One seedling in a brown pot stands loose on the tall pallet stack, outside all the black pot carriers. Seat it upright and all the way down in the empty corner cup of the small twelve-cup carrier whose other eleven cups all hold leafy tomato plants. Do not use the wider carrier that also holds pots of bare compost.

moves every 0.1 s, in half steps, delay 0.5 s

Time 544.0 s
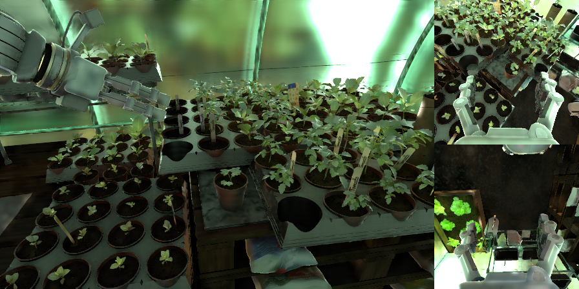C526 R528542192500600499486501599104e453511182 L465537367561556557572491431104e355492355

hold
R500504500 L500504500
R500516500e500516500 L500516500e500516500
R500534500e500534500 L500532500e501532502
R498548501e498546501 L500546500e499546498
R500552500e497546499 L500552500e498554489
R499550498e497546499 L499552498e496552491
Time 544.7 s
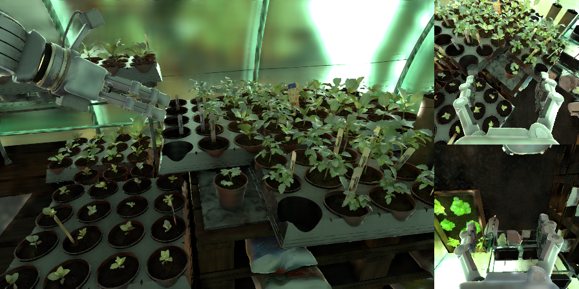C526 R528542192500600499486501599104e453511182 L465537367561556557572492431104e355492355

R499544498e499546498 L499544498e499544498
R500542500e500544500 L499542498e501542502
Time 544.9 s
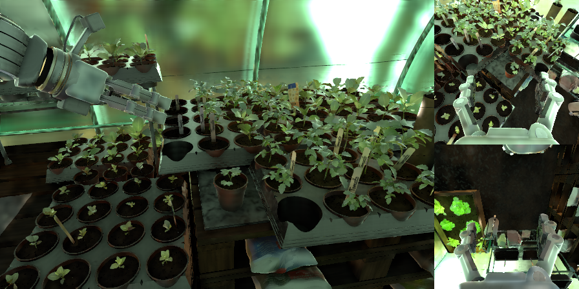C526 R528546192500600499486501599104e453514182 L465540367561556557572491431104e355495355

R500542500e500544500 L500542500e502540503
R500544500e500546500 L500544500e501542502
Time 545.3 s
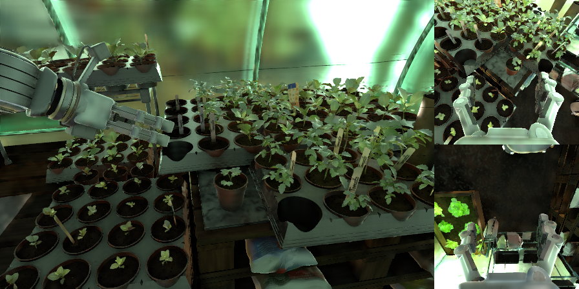C526 R528556192500600499486501599104e453524182 L465551367561556557572491431104e354506353

R500516500e503528501 Le504514514
L500504500
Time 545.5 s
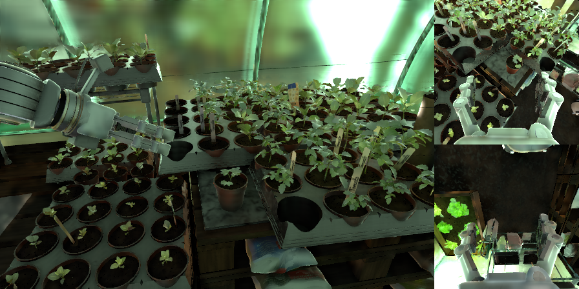C526 R528561192500600499486501599104e453528182 L465555367561556557572491431104e354510354

hold
hold
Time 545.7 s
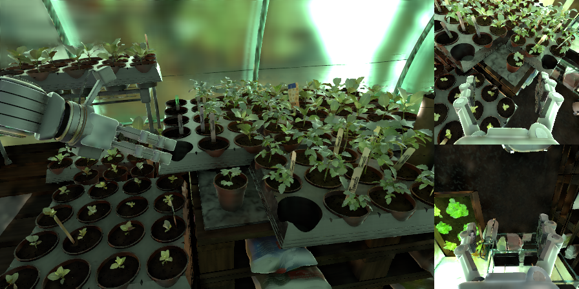C526 R528565192500600499486501599104e453533182 L465560367561556557572491431104e354514354

hold
L522504507494502509493
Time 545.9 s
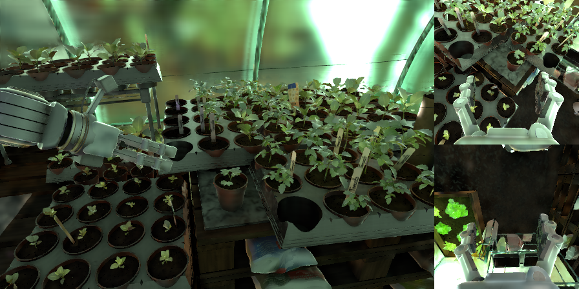C526 R528567192500600499486501599104e454537182 L465562367561556557572491431104e355516356

L549508516486502519500
L576510524484502523500
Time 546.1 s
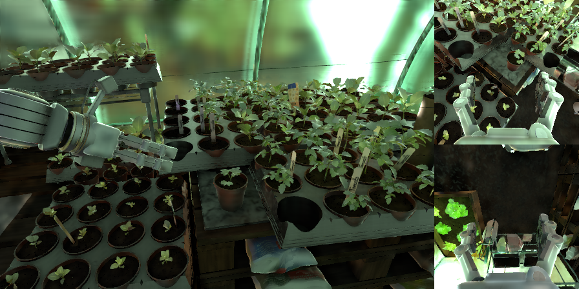C526 R528567192500600499486501599104e454536182 L465562367561556557572491431104e355516356

L587512527482502524500
L591520529482504524500
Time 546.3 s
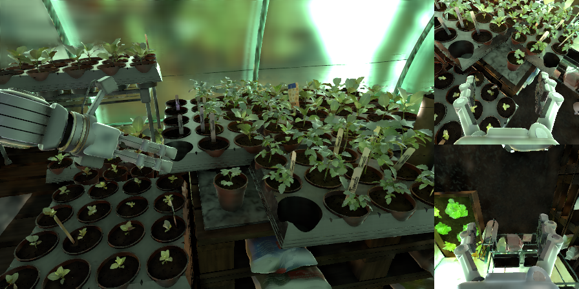C526 R528567192500600499486501599104e454536182 L465562367561556557572491431104e355516356

L589528530484504523500
L577542530484504523500
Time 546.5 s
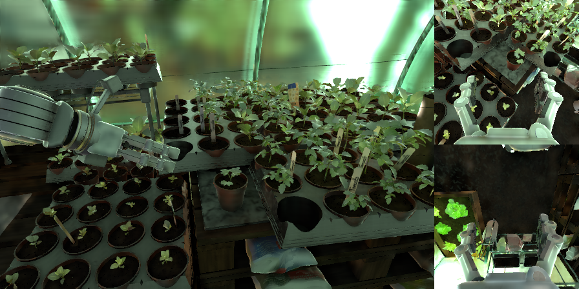C526 R527567192500600499486501599104e454536182 L469562368558561554572493431097e360518357

L564552528484502523500
L543552522483502521500
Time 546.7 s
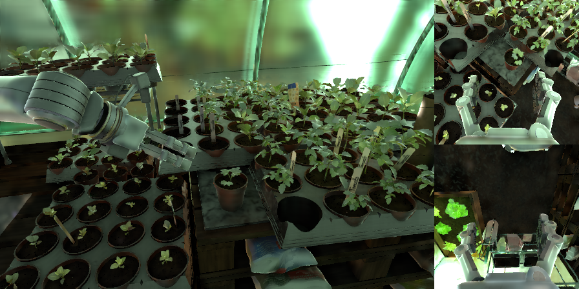C526 R528567192500600499486501599104e454536182 L478564372552569550573495431097e370525354

L526546514484502520500
L510528508490502514500
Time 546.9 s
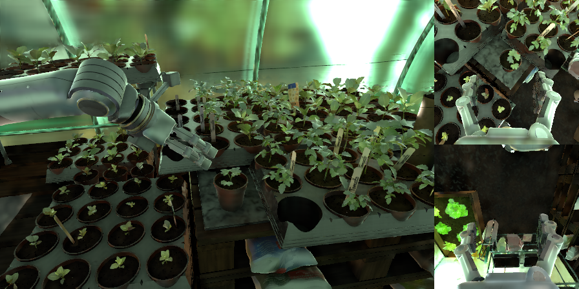C526 R528567192500600499486501599104e454536182 L487567375546576545572497431097e382531350

hold
hold
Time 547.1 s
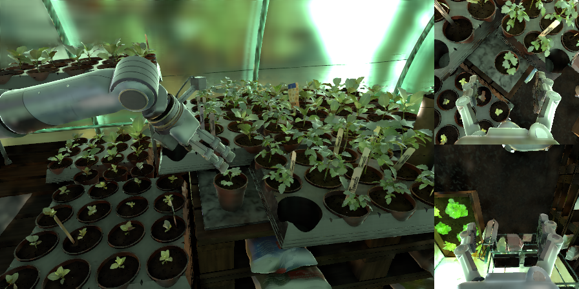C526 R528567192500600499486501599104e454536182 L494572378540583539572499430097e393534347

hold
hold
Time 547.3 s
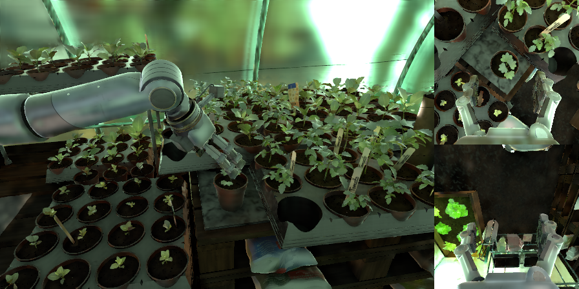C526 R528567192500600499486501599104e454536182 L498577380534588534571499430097e400534345

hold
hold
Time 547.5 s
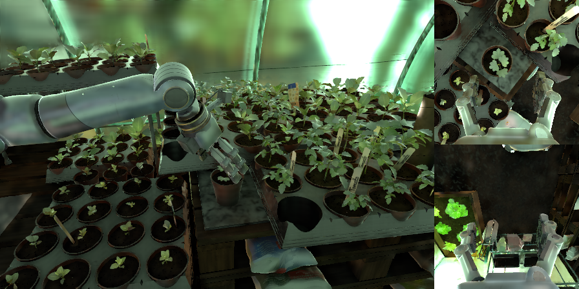C526 R528567192500600499486501599104e454536182 L498579380532589532571500430097e402534344

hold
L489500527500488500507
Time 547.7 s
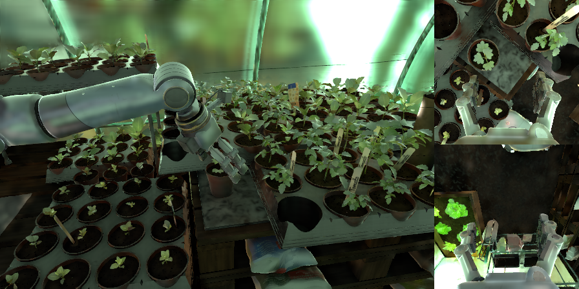C526 R528567192500600499486501599104e454536182 L498578380532589532571500430097e402534344

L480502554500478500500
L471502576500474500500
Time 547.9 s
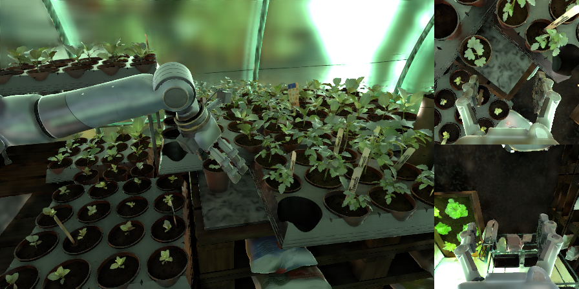C526 R528567192500600499486501599104e454536182 L498578380532589532571500430097e402534344

L468504583500472500500
L470502575500472500500
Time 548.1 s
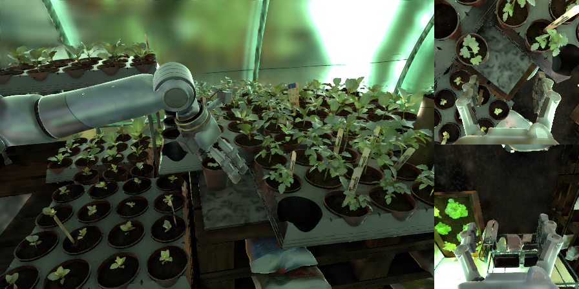C526 R528567192500600499486501599104e454536182 L498578380532589532571500430097e402534344

L478500558500474500500
L488498532500484500500
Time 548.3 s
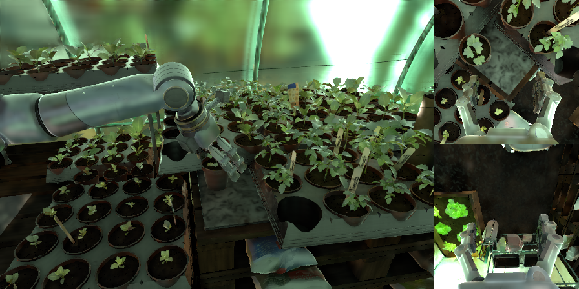C526 R528567192500600499486501599104e454536182 L496579385529589535576500435103e402533347

hold
hold
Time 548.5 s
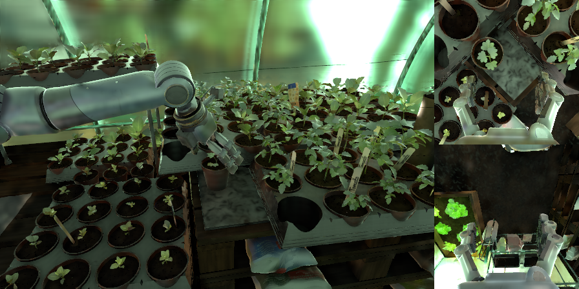C526 R528567192500600499486501599104e454536182 L493579394526589537582500443104e401530350

hold
hold
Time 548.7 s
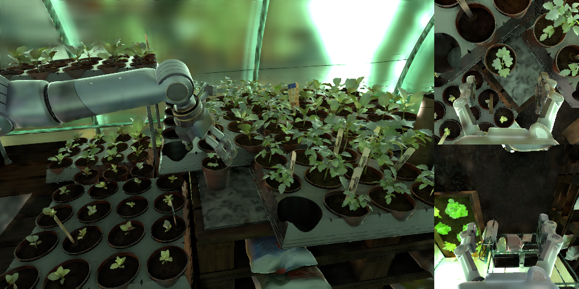C526 R528567192500600499486501599104e454536182 L490579400523589539587500451104e402528352

L507524510
L513548520
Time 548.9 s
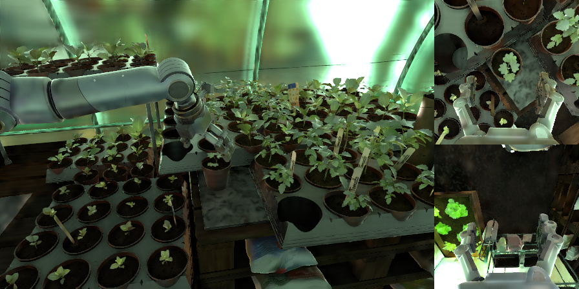C526 R528567192500600499486501599104e454536182 L490579402521589540588499453104e402528353

L516562525
L516558525
